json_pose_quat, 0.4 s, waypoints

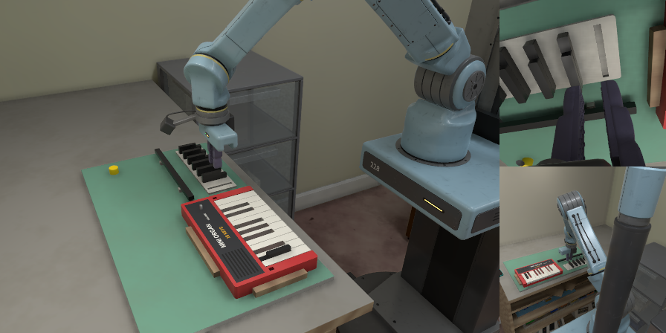R 561 -135 73, 0 0 -100, -1 100 0, 14. Base. Camera 855 626 514, -39 -78 -49, -90 44 0
{"arm": {"position": [0.561, -0.135, 0.073], "rotation": [0.002, -0.006, 1.000, 0.002], "gripper": 0.014}, "base": [0.000, 0.000, 0.000]}

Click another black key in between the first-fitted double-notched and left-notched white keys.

{"arm": {"position": [0.562, -0.153, 0.055], "rotation": [0.002, -0.006, 1.000, 0.000]}}
